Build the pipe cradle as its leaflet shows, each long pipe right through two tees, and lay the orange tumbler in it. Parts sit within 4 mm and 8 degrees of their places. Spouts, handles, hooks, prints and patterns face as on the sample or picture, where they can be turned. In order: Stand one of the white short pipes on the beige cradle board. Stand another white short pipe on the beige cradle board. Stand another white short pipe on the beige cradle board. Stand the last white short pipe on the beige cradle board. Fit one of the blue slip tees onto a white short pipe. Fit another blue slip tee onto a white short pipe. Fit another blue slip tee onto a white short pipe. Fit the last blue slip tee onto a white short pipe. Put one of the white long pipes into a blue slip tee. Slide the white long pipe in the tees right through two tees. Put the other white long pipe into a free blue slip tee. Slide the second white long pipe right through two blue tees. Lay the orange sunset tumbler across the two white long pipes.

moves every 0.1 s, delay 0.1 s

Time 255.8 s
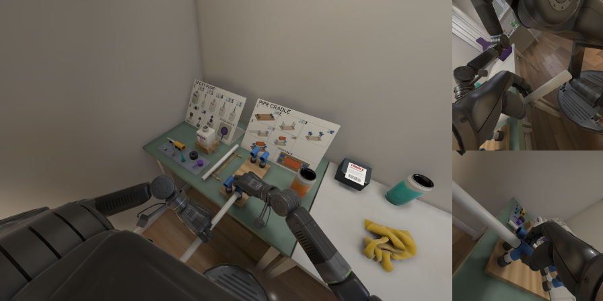C546 R516647338483589543426459554021t514530623i524567625m506566625r490543556l478542551e580623238 L481646292522597494422521559015t515468623i524438625m506438625r490457556l478458551e386596277 E526546

L504499505i498513495m499513494
L505499506
L506499506t502473489i498514495
R501499500 L500499499t502472488m499515493
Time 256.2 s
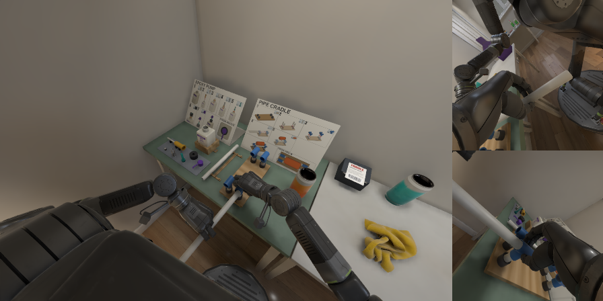C546 R516647338483589543427459554021t513530623i524566625m506566625r490543556l478542551e580623239 L482646294522597494423521560015t515468623i524438625m506437625r490457556l478458551e388597279 E526546

hold
hold
hold
hold
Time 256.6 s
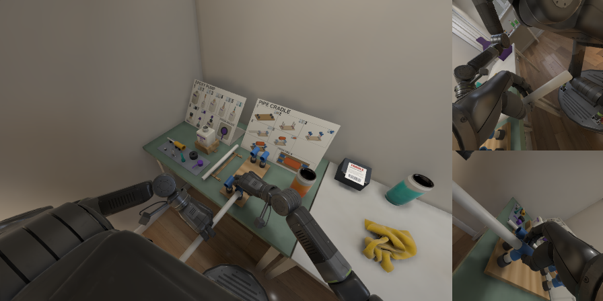C546 R516647338483589543426459554021t512530623i524566625m506566625r490543556l478542551e580623239 L481646294522597494422521559015t515467623i524438625m506437625r490457556l478458551e387596278 E526546

Rt507533486m500484492
Rt507532487 L501499499
L499499496
Rt506531487i497482493m499485493 L496499493
L494499490
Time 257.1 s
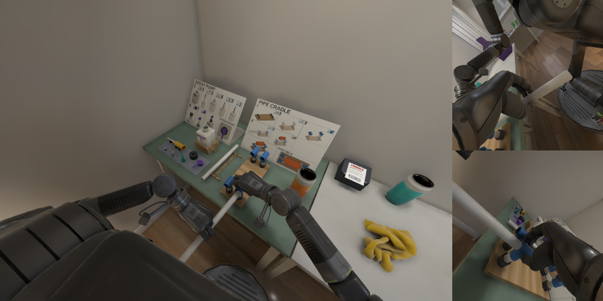C546 R516647338483589543426459554021t513530624i524566625m507566624r490543556l478542551e580623239 L481646293522597494422521559015t515467623i524438625m506437625r490457556l478458551e386595277 E526546

L493499490
L494499492
Rt507533485 L496499494t504473488m500514493
hold
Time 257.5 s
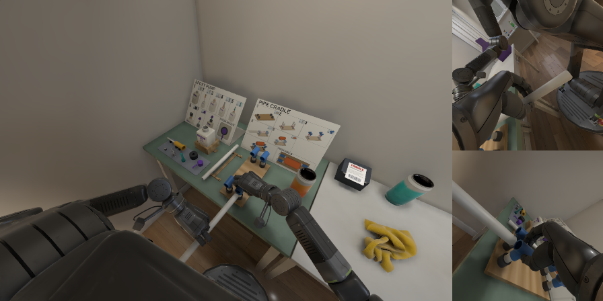C546 R516647338483589543426460554021t513529624i523566625m507566624r490543556l478542551e580623239 L478646289522597494422521559015t515467623i524438625m506437625r490457556l478458551e384592275 E526546

hold
hold
L503499498499498501500
L505499497499495501500
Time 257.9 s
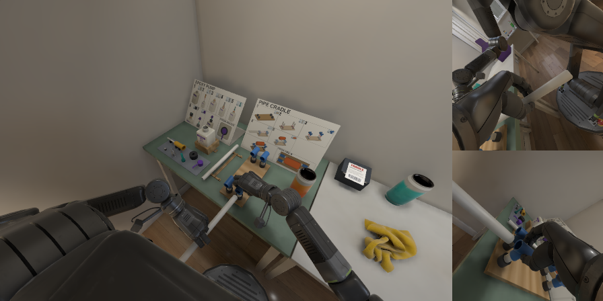C546 R516647338483589543426460554021t513530623i523566625m507566625r490543556l478542551e580623239 L478646289522597494422521559015t515467623i524438625m508437625r490457556l478458551e383592275 E526546

L506499500
L505499504
L505499506
Rt508534485i498481493m499484493 L505499505
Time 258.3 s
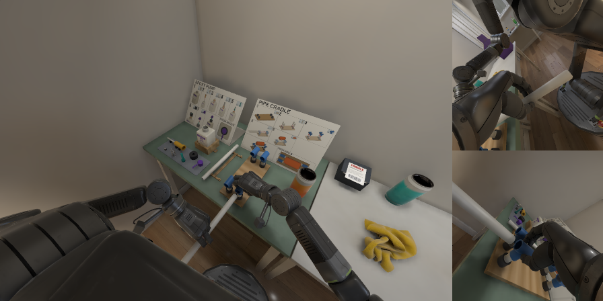C546 R516647338483589543426460554021t513530623i523566625m507566624r490543556l478542551e580623239 L480646290521598494420521556015t516467623i524438625m508437625r490457556l478458551e384593275 E526546

hold
hold
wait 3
Rt507533486 L502498501
L503498502
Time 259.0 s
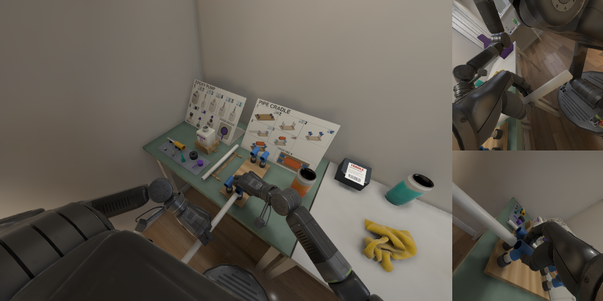C546 R516647338483589543426460554021t514530624i524566625m507566624r490543556l478542551e580623239 L480646290521598494420521556015t516467623i524438625m508437625r490457556l478458551e385594276 E526546

L504498504
L504499504
L504499504
L504499504
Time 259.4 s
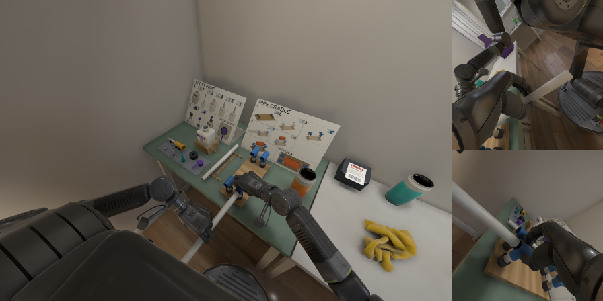C546 R516647338483589543426460554021t514530624i524566625m507566624r490543556l478542551e580623239 L481646292522597494420521556015t516467623i524438625m508437625r490457556l478458551e386596277 E526546

L504499505
L504499504
L504499504
Rt508533486i497482494m498485493 L504499504
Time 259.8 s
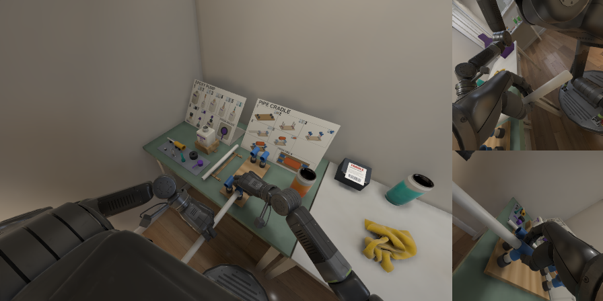C546 R516647338483589543426460554021t514530624i524566625m507566624r490543556l478542551e580623239 L483646294521597494420521556015t516467623i524438625m508437625r490457556l478458551e388597278 E526546

L504499504
L505499504t504473489
L505499504
L504499504
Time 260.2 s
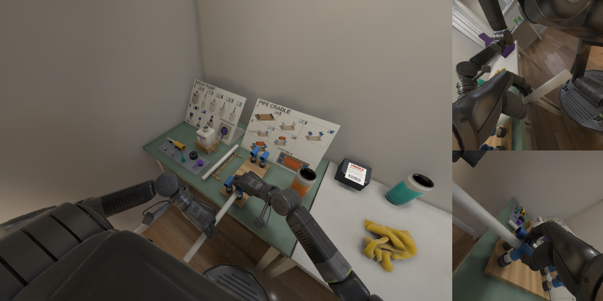C546 R516647338483589543426460554021t514530624i524566625m506566624r490543556l478542551e580623239 L484646295521597494420521556015t516468623i524438625m508437625r490457556l478458551e389598279 E526546

L503499504
hold
hold
hold
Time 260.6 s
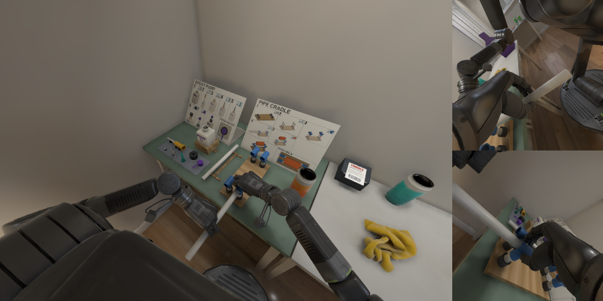C546 R516647338483589543426460554021t515530624i524566625m506566624r490543556l478542551e580623239 L485646297521598494420521556015t516468623i524438625m508438625r490457556l478458551e390599280 E526546

Rt504518495i498490497m500492497 L500500502501501500500
Rt499500500i500499500m500499500 L499501504501502499500
Rt500499500i500501500m500501500 L501501506501502499500
Rt500499500i500502500m500502500 L505500508
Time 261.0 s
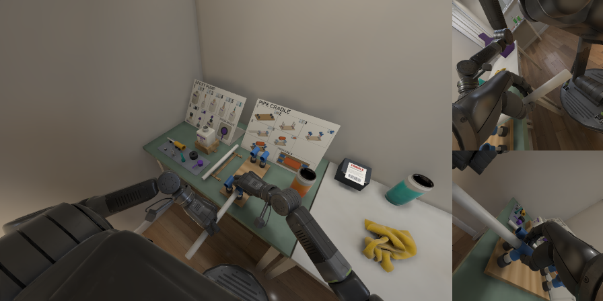C546 R516646338483589543426460554024t514527624i523567625m506567625r490543556l478542551e580623239 L484647298522597495421521557015t516468623i524438625m508437625r490457556l478458551e390599280 E526546

R503500502t501499500i500502500m500502500 L511499512
R505501505t501498500i500503500m500503500 L515499518
R508501510t501493500i500506500m500506500r500498503l500499503 L518499523
R511501514t500494500i500504500m500505500r500497504 L520499526
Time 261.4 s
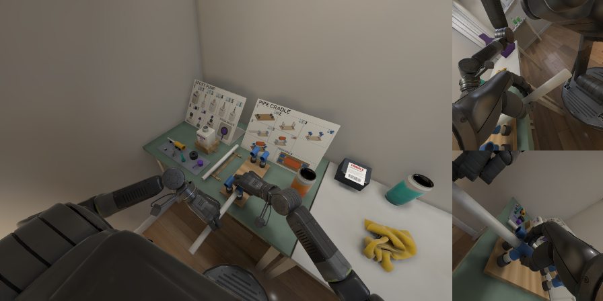C546 R516647339483589543426459554028t515526624i523569625m506569625r490543556l478542551e580622240 L488647302522597495421521558015t517468623i525438625m508438625r490457556l478458551e394603284 E526546

R512500515m500502500r500498506l501498506 L521499527
R512500515t500499500l500499504 L521499527
R511500514l500500503 L520499527
R510499514r500500502l500500502 L520499526
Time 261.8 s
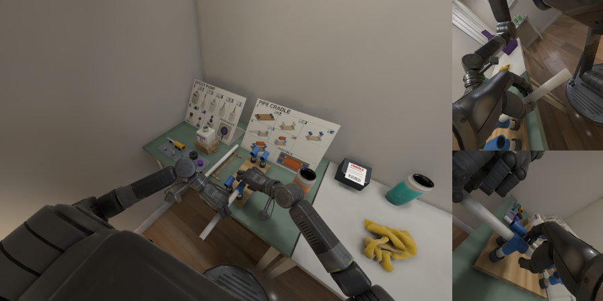C546 R520647344483589543426460554038t515520624i523573625m506573625r490540562l478539556e582620243 L495647312522597494421521558015t517468623i525438625m508438625r490457556l478458551e404608291 E526546

R508500510r500500502 L520499526
R506500507r500500502 L520499525
Rr500500502l501500501 L518499522
L515499519
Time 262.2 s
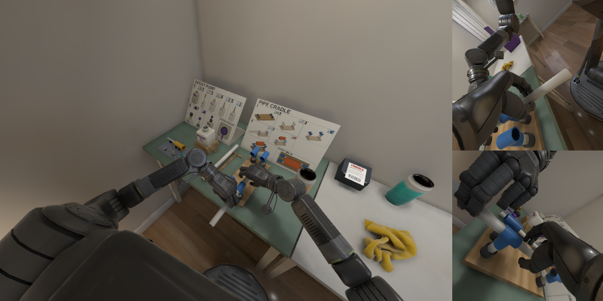C546 R523648349483589543426459554038t515520624i523573625m506573625r490540565l478539558e583617247 L503647323522597494421521558015t517468623i525438625m508438625r490457556l478458551e414611298 E526546

R501498499 L510499513
L506498507
L503498502
hold
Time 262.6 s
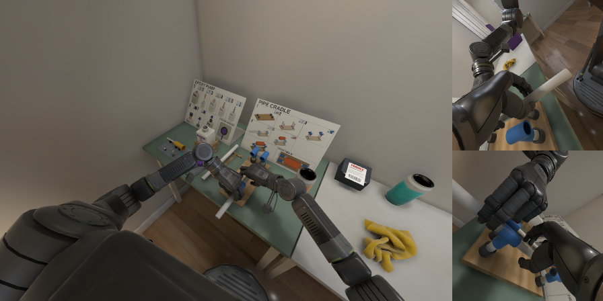C546 R524647350483589543426459554038t515520624i523573625m506573625r490540566l479539559e583617247 L507647329522597495421521558015t517468623i525438625m508438625r490457556l478458551e420612302 E526546

L501499499
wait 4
R500499498 L500498498
R500499497 L500498497
hold
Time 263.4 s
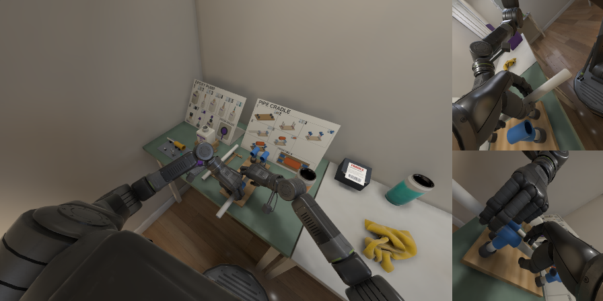C546 R523647349483589543426459554038t515520624i523573625m506573625r490540566l479539559e583617247 L507647329522597495421521558015t517468623i525438625m508438625r490457556l478458551e420612302 E526546

hold
hold
Rt500505500i500495500m500495500 Lt501486495i498507497m499507497
Rt500511500i500489500m500490500 Lt499500500i500501500m500501500
Rt500511500i500488500m500489500 Lt500501500i500499500m500499500
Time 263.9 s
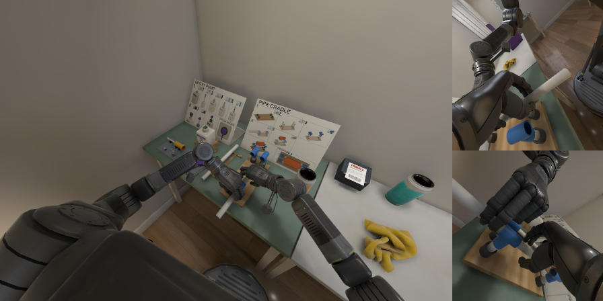C546 R524648349483589543426460554032t515523624i524570625m506570625r490540566l479539559e583617247 L507647329522597495421521558016t517468623i524437625m507437625r490457556l478458551e420612302 E526546

Rt500502500i500499500m500499500 Lt500501500i500498500m500498500
Rt501507498i499497499m500498499r500500499l500500499 Lt500501500i500498500m500498500
R501499499t503521492i498490496m499491496r500500497l500500498 Lt500502500i500497500m500497500
Rt504535484i498481493m499482492l500500497 Lt500506500i500495500m500495500r500502503l500501503
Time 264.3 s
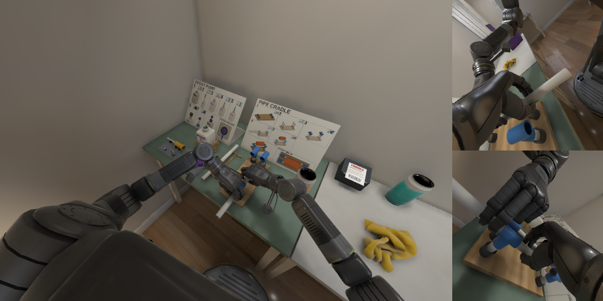C546 R524647349483589543426460554016t515532623i523564625m506564624r490540565l479539558e583617247 L507647329522597495421521558022t516471624i524434625m508434625r490457556l478458551e420612302 E526546

Ri498481493m499483492r500500497 Lt499506500m499495500r500503504
Rr500500497l501501498 Lr500502506l501502506
Rt504533484i497481493r500500497l501501498
Rm500484493r500500497l500501498 Li499499500l500500503
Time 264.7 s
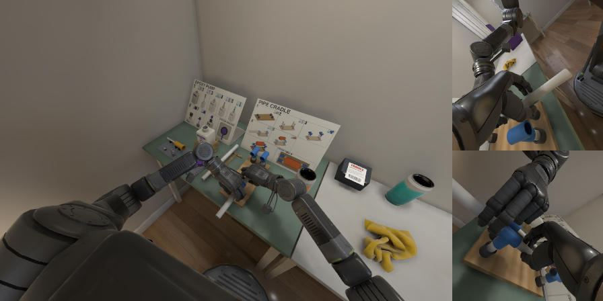C546 R523647349483589543426460554014t515533623i524563625m505562624r490540561l479540555e583617247 L508647329522597495421521558032t516477624i524430625m507430625r490460562l479461557e420612302 E526546

Ri497482493r500500497l500500498 Lr500500502l500500502
R501498499499500501500t504532485l500500498 L501498499r500500502
R502498500498501502500t504531486i497483493m499485493r499501498l500501498 Lr500500502
R503499501498501502500t503530487i497483494 L500495499r500500502l501500501
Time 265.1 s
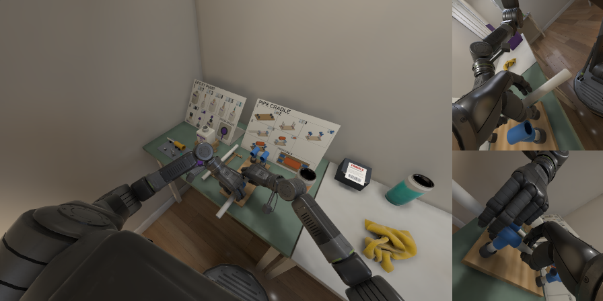C546 R524647349482589542427459555015t515533623i523563625m506562624r490540558l479541552e583617247 L508646329522597495421521558032t516477624i523429625m507430625r490460565l478461559e420612302 E526546

R504499503t503529487i498484494m499486494l500501499 L500492499
R506498505499500501500r500501499 L498487499
R508498508t503528488l500500499 L494483498
R508499508 L487481498
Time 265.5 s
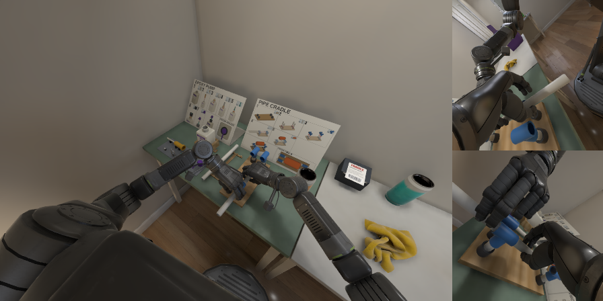C546 R525647352481590540428459556015t515533623i524562625m506562624r490542557l478542551e583616249 L506642329522597495421521558032t516477624i523429625m507430625r490460566l479461559e418610303 E526546

R506499507t503527488i497485494m500487494r500502499 L479482497
R503498503 L475484496
R501498500t503527489i498485495 L474486495
Rt503528488 L478488496
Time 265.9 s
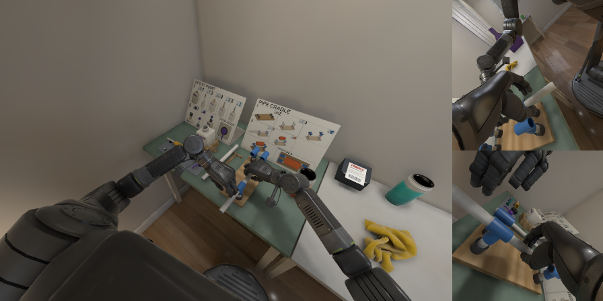C546 R527647354481590540428459556015t515533623i523562625m507562624r490543556l478542551e583615250 L497636328522597495421521558032t516477624i523429625m507429625r490460566l479461559e410606301 E526546

L485490497
L492494498
Rt503527489m499487495
R501499499
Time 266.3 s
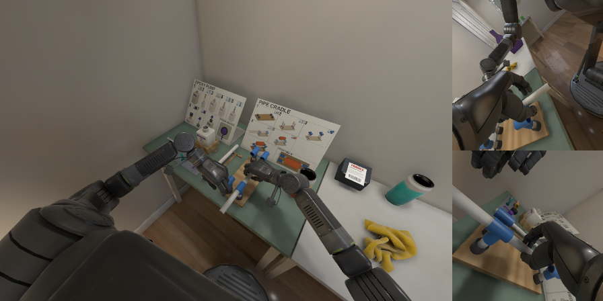C546 R527647354481589540428459556015t515533623i524562625m507562624r490543556l478542551e583615250 L493633328522597495421521558032t515477624i523429625m507429625r490460566l479461559e406604300 E526546

Rt503526489i497486495m499488495
hold
Rt503525490
hold
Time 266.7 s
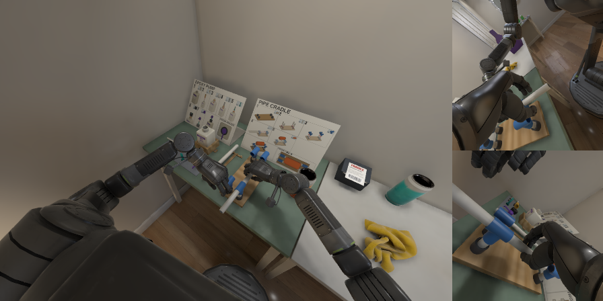C546 R527647354481590540428459556015t515533623i523562625m507562624r490543556l478542551e583615250 L493633328522597495421521558032t515477624i523429625m507429625r490460566l479461559e406604300 E526546

hold
R501498499501500499500
R502497500502500499500
R503497502
R505498505
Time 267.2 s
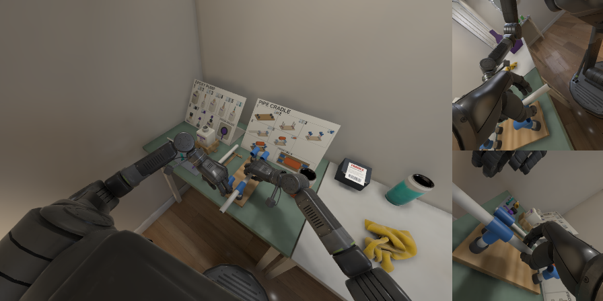C546 R528647354482589542427459555015t515533623i523562625m507562624r490543556l478542551e583615250 L493633328522597495421521558032t515477624i523429625m507429625r490460566l479461559e406604300 E526546

R505498506t503526489
R505499505
R503498502
hold
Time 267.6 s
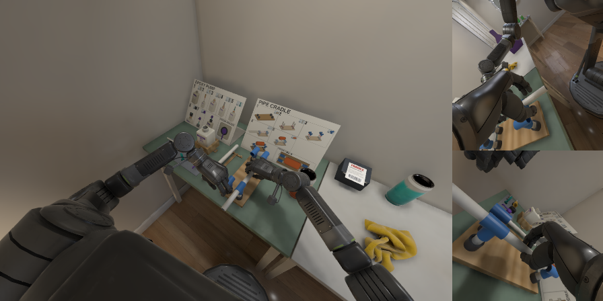C546 R529647356482589542428459555015t515533623i523562625m507562624r490543556l478542551e583614252 L493633328522597495421521558032t515477624i523429625m507429625r490460566l479461559e406604300 E526546

hold
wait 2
R501499500500499500500
R501499501
R502498503501499500500
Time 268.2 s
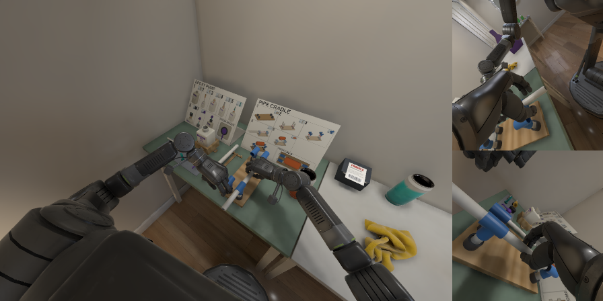C546 R529647357482589542427459555015t515533623i523562625m507562624r490543556l478542551e583614252 L493633328522597495421521558032t515477624i523429625m507429625r490460566l479461559e406604300 E526546

R504498504
R506498506
R507499507
R507498508
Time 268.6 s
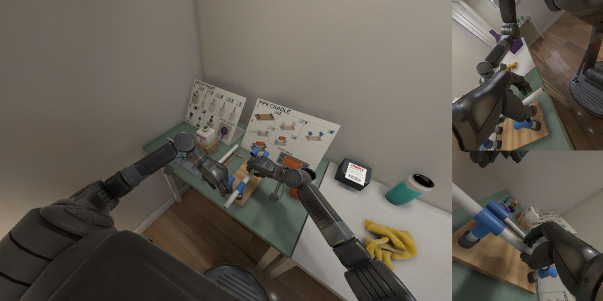C546 R531647360481589542427459554015t515533623i523562625m507562624r490543556l478542551e583612254 L493633328522597495421521558032t515477624i523429625m507429625r490460566l479461559e406604300 E526546

R508498509
R507498507
R505499505
hold
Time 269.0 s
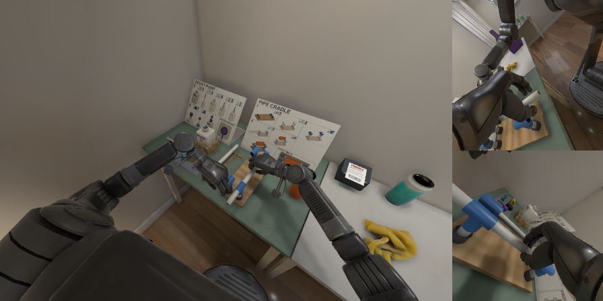C546 R534647363481589542427459554015t515533623i523562625m507562624r490543556l478542551e582611257 L493634327522597495421521558032t515477624i523429625m507429625r490460566l479461559e406604300 E526546

hold
hold
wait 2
R503499501
R505498505
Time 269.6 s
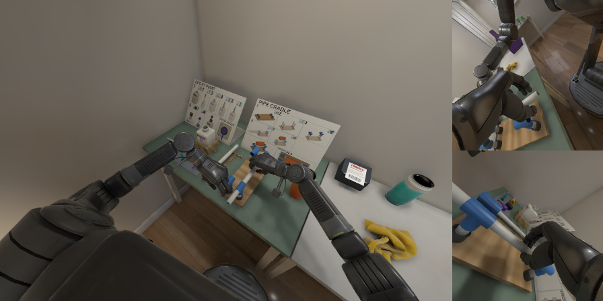C546 R534647363481589542427459554015t515533623i523562625m507562624r490543556l478542551e582610257 L493633328522597495421521558032t515477624i523429625m507429625r490460566l479461559e406604300 E526546

R508498510
R510498513t502527489
R512498515
R512498515
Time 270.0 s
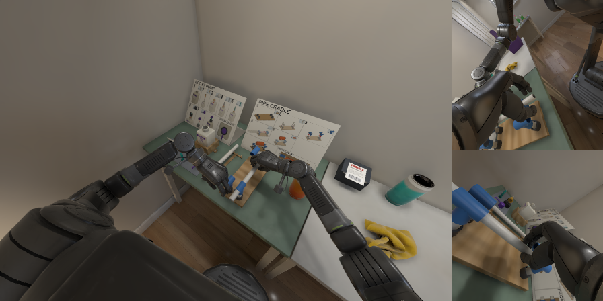C546 R538647368481589542427459554015t515533623i523562625m507562624r490543556l478542551e580608261 L493634328522597495421521558032t515477624i523429625m507429625r490460566l479461559e406604300 E526546

R509499511
R506498507
hold
hold
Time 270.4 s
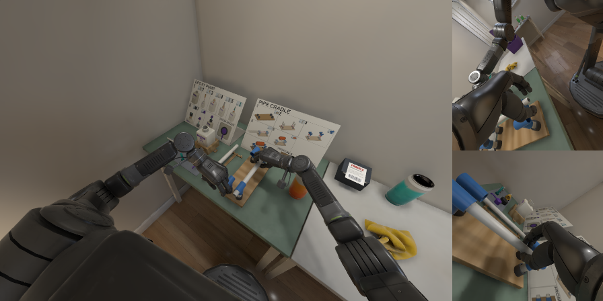C546 R540647372481589542427459554015t515533623i523562625m507562624r490543556l478542551e579605265 L493634327522597495421521558032t515477624i523429625m507429625r490460566l479461559e406604300 E526546

R501499499
hold
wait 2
Rt501514496i499493498m499494498 L500493499501499500500
R500498499t500499500i500499500m500499500 L500488498504499500500
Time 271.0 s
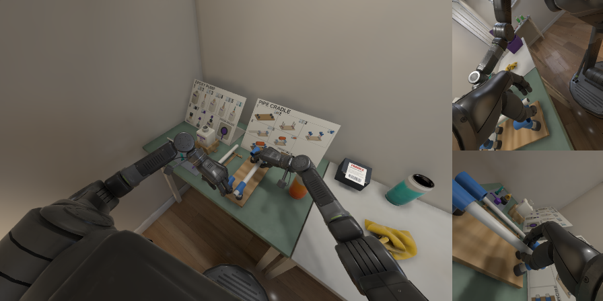C546 R540647372481589542427459554015t515533623i523562625m506562624r490543556l478542551e579605265 L493633327522597495421521558032t515477624i523429625m507429625r490460566l479461559e406603300 E526546

Ri500501500m500501500 L500483498508497499500
Rt500499500i500502500m500502500 L500481497512496499500
R501498498t500499500i500503500m500503500 L500479496512493499500e487493492
R501497498t500498500i500503500m500503500 L501478496510492498500
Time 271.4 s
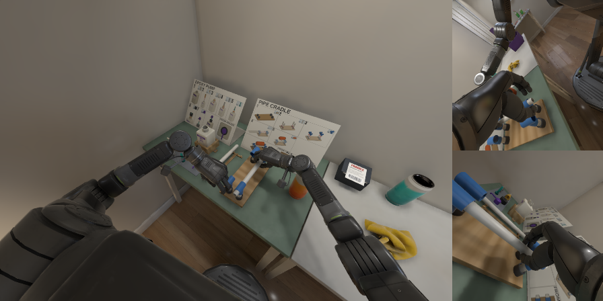C546 R540647372481589542427459554020t515529624i523564625m506564625r490543556l478542551e579605265 L493627327523597508419515556032t515477624i523429625m507429625r490460566l479461559e402601298 E526546

R500493499t500494500i500505500m500505500r500498504l500499503 L501483498502493499500
R500488499r500499503 L501489500494495500500
R501477499500501499500m500503500r500498507l501498506 L501494501491497500500
R501467499m500502501r500500504 L501497500494498500500
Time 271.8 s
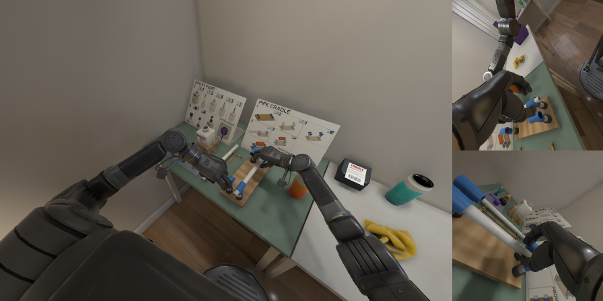C546 R540644372481589542427459554030t515524624i523569625m506569625r490542559l478541554e581604265 L493621328523597510414515549032t515477624i523429625m507429625r490460566l479461559e401600299 E526546

R501456501501503498500r500500504l500500503 L501498499497499500500
R502450503502505497500i501501500r500500502l500500502
R504447507503508496500r500500502
R505448510504510496500
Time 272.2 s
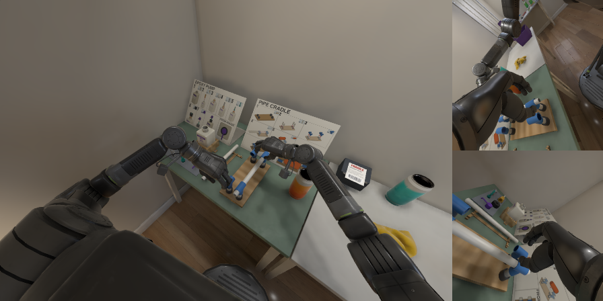C546 R541629373486589544428460557032t515524624i523570625m506571626r490541564l478540558e585601265 L493621327523597506413518547032t515477624i523429625m507429625r490460566l479461559e401600299 E526546

R507449515503512497500r500499501l501500501 L500499499
R509453519502513499500r500499501
R511459524501514504500
R513468525500514507500
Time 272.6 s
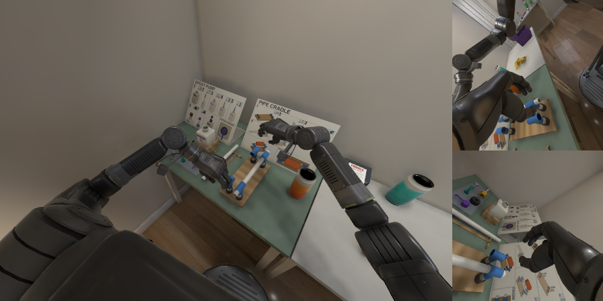C546 R544607381497587549438460567032t515523624i524571625m506571626r490540566l479539559e586592272 L493621328523597506413518547032t515477624i523429625m507429625r490460566l479461559e401600299 E526546

R512481522499513508500
R510490517500511507500
R506500509500508504500
R503502504501505502500
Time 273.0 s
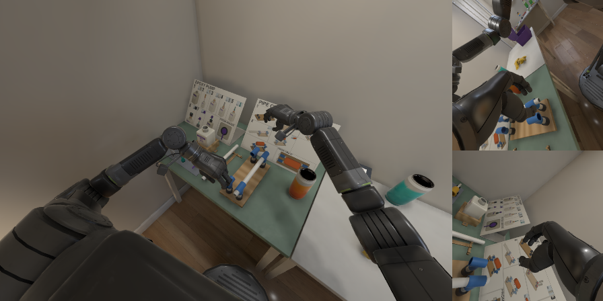C546 R548601389497588548452456576032t515523624i524571625m506571626r490540566l479539559e583589275 L493621327523597506413518547032t515477624i523429625m507429625r490460566l479461559e401600298 E526546

R501503500
R501501499
hold
hold
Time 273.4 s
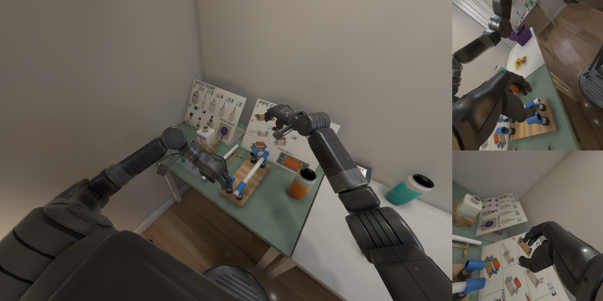C546 R549602390497587549457455578032t515523624i524571625m506571626r490540566l479539559e582589275 L493621327523597506413518547032t515477624i523429625m507429625r490460566l479461559e401600299 E526546

R501501499 L500501499
R501506499e499508501 L500506499e498504502
R500515498e498518501 L501514499e496511503
R500524498e496527501 L501523498e496517503
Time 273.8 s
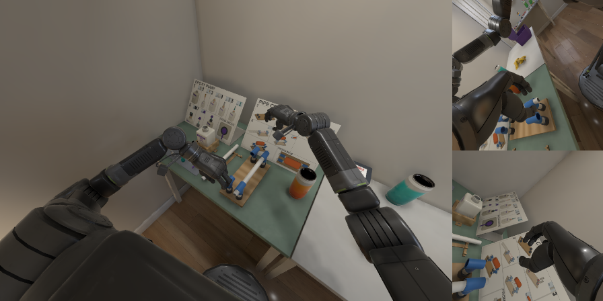C546 R549603390497587549457455578032t515523624i524571625m506571626r490540566l479539559e581590275 L493622327523597506413518547032t515477624i523429625m507429625r490460566l479461559e400599299 E526546

R500528499e495529500 L501528498e496519501
R501526499e496527501 L500526498e497519501
R501522499500500500500e498525501 L500522499e498519502
R501520499e499525502 L500520499e498519502
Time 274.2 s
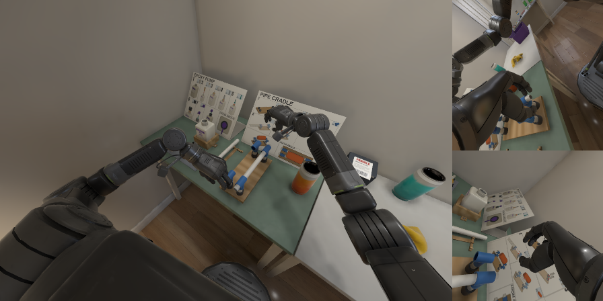C547 R549604389497587549457455578032t515523624i524571625m506571626r490540566l479539559e580590274 L492623326523597506413518547032t515477624i523429625m507429625r490460566l479461559e399596298 E526546

R500521499e499526502 L501521499e498519503
R500521498e500527502 L501521499e498519503
R500518498e500526502 L501519499e498518504
R501516498e500525503 L500516499e497517504
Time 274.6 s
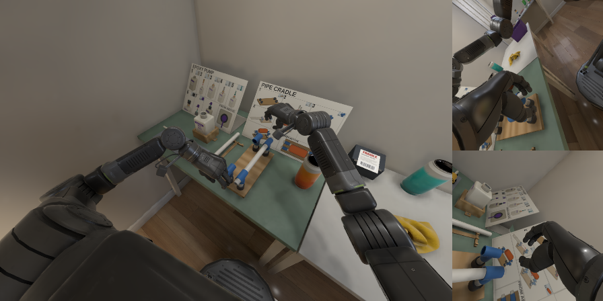C548 R547604387497587549457455578032t515523624i524571625m506571626r490540566l479539559e579591273 L491622324523597506413518547032t515477624i523429625m507429625r490460566l479461559e397595297 E526546

R501509499e500520504 L500510499e497512505
R500500499 L500502499
hold
R500497498
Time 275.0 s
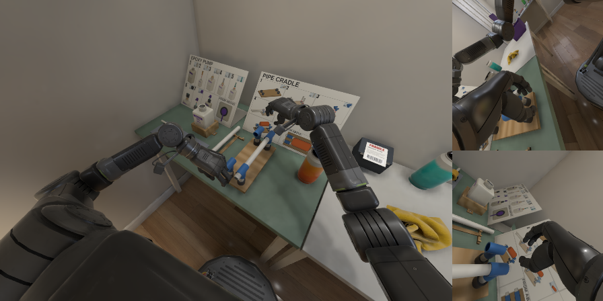C549 R546600385497587549457455578032t515523624i524571625m506571626r490540566l479539559e578593272 L490619322523597506413518547032t515477624i523429625m507429625r490460566l479461559e395593296 E526546

hold
hold
L501495501501501501500
L500489504
